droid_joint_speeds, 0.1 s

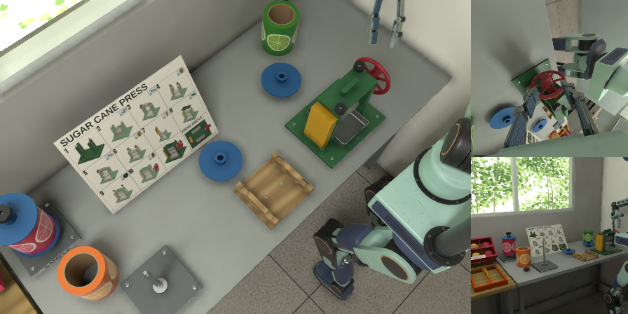R joints 64 69 66 73 -35 107 -86, 410 -203 994, -49 43 -76, -85 -7 52, 58. Torso joints 387. Base. Camera 42 625 1982, 32 -25 -91, -63 -78 -1

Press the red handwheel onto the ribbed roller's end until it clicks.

done
